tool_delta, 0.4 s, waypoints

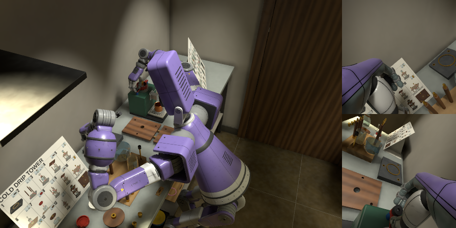R -209 1096 1585, 0 100 0, -66 0 -75, 24, tips 15 27 124, 23 66 125, 7 66 125, -10 40 66. L -327 929 932, 0 100 0, 85 0 -52, 43, tips 15 -18 124, 24 -75 126, 6 -76 125, -10 -40 66. Base. Camera 1313, 0 64 77, 100 -1 0

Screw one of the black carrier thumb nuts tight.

R500498500500500500493t500504500i500497500m500496500r500500500 L500500500500500500499t500499500i500501500r500500500
